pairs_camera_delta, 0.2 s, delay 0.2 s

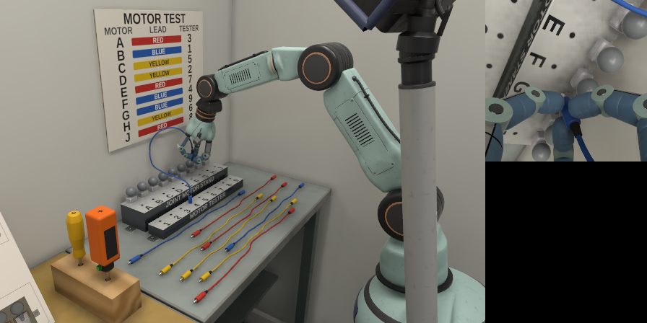R -159 -12 1226, -30 80 52, -79 -51 33, 8, tips 0 -11 142, 12 4 133, -12 4 133. Base. Camera 587, 3 -93 -37

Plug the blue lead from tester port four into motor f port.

position x=-5 y=+28 z=+14 rotation rx=+0.2 ry=-0.6 rz=+0.3 grip=-8 thumb thumb_x=+0 thumb_y=+4 thumb_z=-2 index index_x=-14 index_y=-4 index_z=-10 middle middle_x=+12 middle_y=-4 middle_z=-9 | base forward=+0 left=+0 turn_left=+0.0
